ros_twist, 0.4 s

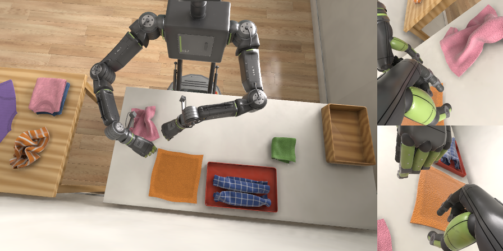R 577 -177 97, 2 10 -99, 35 93 11, 19, tips 15 23 124, 15 70 126, 6 44 74, -10 41 65, -22 39 59. L 490 -81 104, 9 5 -99, -29 96 2, 12, tips 15 -27 124, 16 -66 125, 6 -43 73, -10 -40 65, -21 -39 59. Base. Camera 751 34 1125, -29 -3 -96, -10 99 0

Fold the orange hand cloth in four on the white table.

right_twist: {linear: {x: 0.048, y: 0.006, z: -0.011}, angular: {x: -0.01, y: 0.09, z: -0.66}}
right_gripper: {position: 0.019}
right_thumb: {thumb_x: 0.000, thumb_y: 0.000, thumb_z: 0.000}
right_index: {index_x: 0.000, index_y: 0.000, index_z: 0.000}
right_middle: {middle_x: 0.000, middle_y: 0.000, middle_z: 0.000}
right_ring: {ring_x: 0.000, ring_y: 0.000, ring_z: 0.000}
right_little: {little_x: 0.000, little_y: 0.000, little_z: 0.000}
left_twist: {linear: {x: 0.077, y: 0.147, z: -0.004}, angular: {x: -0.14, y: 0.19, z: 0.59}}
left_gripper: {position: 0.018}
left_thumb: {thumb_x: 0.000, thumb_y: 0.000, thumb_z: 0.000}
left_index: {index_x: 0.000, index_y: 0.000, index_z: 0.000}
left_middle: {middle_x: 0.000, middle_y: 0.000, middle_z: 0.000}
left_ring: {ring_x: 0.000, ring_y: 0.000, ring_z: 0.000}
left_little: {little_x: 0.000, little_y: 0.000, little_z: 0.000}
cmd_vel: {linear: {x: 0.000, y: 0.000}, angular: {z: 0.000}}
